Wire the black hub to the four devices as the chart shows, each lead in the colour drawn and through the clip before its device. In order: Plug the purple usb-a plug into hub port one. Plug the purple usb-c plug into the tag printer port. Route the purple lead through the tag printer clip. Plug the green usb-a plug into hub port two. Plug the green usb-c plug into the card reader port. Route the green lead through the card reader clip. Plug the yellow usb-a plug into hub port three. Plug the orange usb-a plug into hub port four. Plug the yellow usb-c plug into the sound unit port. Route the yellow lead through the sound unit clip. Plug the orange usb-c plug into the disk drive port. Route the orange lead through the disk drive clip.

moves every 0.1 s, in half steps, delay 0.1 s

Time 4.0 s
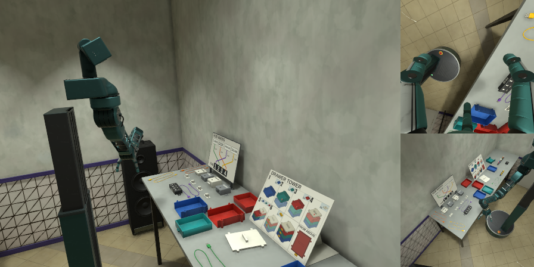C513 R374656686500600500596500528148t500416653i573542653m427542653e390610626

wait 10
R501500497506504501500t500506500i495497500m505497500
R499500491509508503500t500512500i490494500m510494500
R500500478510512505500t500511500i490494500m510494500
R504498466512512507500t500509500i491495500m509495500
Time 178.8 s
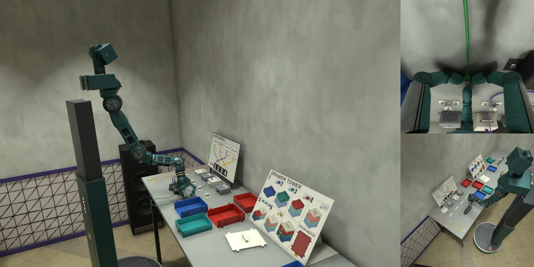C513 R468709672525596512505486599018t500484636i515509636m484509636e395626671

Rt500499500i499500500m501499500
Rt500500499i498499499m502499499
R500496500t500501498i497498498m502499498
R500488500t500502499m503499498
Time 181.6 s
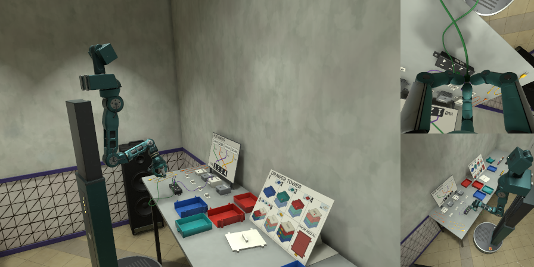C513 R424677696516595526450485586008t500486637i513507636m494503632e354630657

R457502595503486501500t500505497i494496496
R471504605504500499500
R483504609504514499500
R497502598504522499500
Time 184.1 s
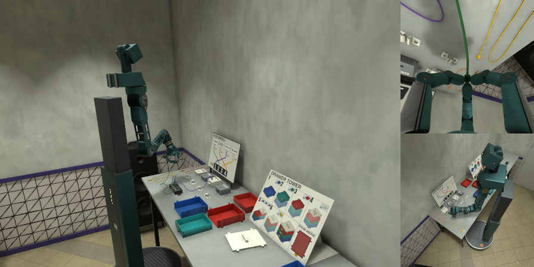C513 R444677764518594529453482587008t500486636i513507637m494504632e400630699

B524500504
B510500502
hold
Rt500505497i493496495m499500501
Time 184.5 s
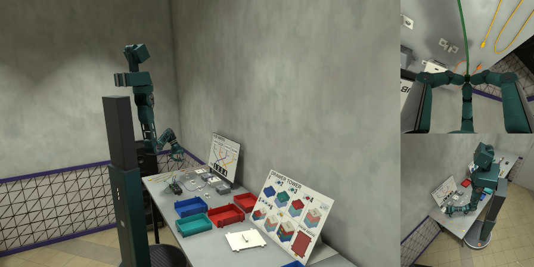C513 R450677771518594529452483586008t500486636i513507637m494504632e408630707

hold
hold
hold
hold
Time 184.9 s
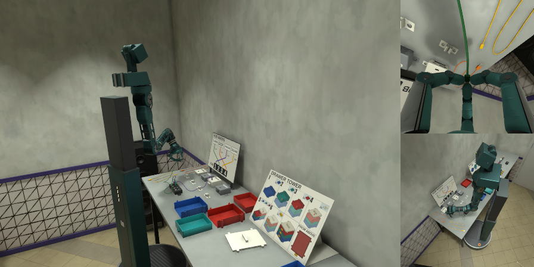C513 R449677770518594529452482586008t500486636i513507637m493504632e408630707

hold
Ri493497495
hold
hold
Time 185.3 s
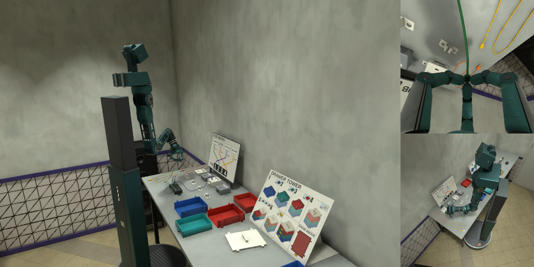C513 R449677770518594529452482586008t500486636i513507637m493504632e408630707

R501504502
R501514502e500514500
R500528500e500530500
R499534498e500538500
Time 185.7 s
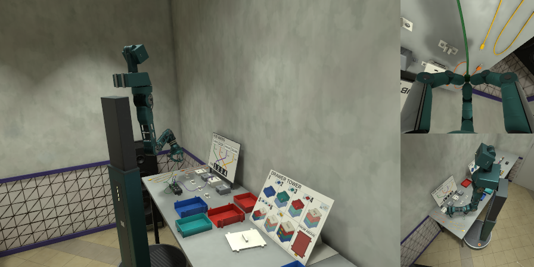C513 R449679770518594529452482586008t500486636i513507636m493504632e408631707

R500528500e500532500
R500514500e500516500
hold
hold
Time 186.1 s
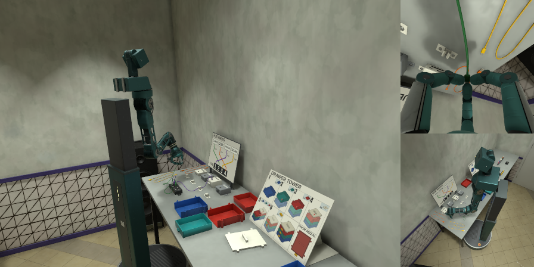C513 R449684770518594529452482586008t500486636i513507636m493504632e408638707

hold
hold
R517500508506514498500
R536500519512528497500
R548498526516540495500
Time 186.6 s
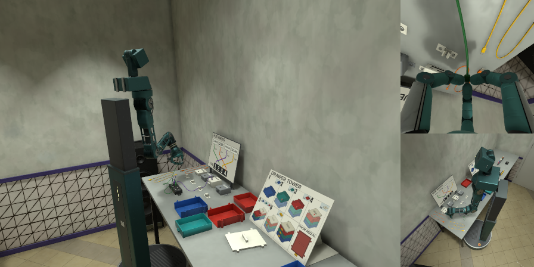C513 R450684771520593530455481587008t500486636i513507636m493504632e408637708

R555496529518546495500
R556496528518550495500
R555498526518550495500
R553498523517552494500
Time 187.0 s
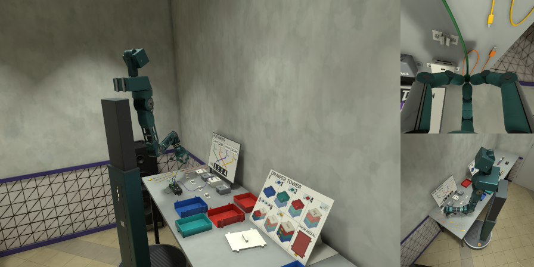C513 R462683777534588533485470594008t500486636i513507636m493504632e412636715

R554498520516554495500
R550502518514554496500
R545508511509552496500
R534516501506552498500
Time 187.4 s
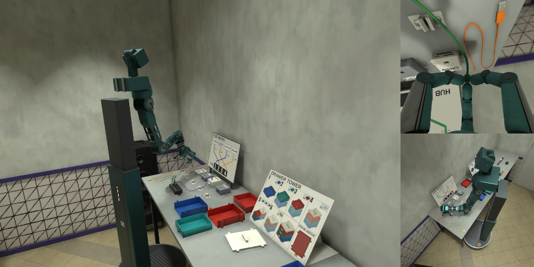C513 R472683781547584528516461590008t500486636i513507636m493504632e418633723

R523524492500552500500
R510528486496542501500
R501526483494528502500
R496520486495514503500
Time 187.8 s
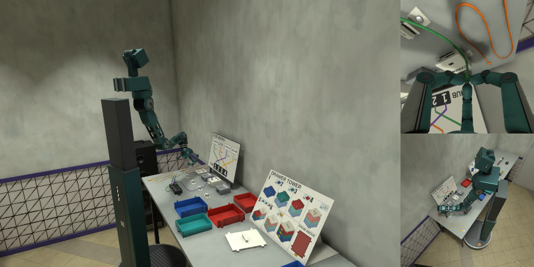C513 R479688779556582508550459576008t500486636i513507636m493504632e423630731

R495514489495506503500
hold
hold
hold
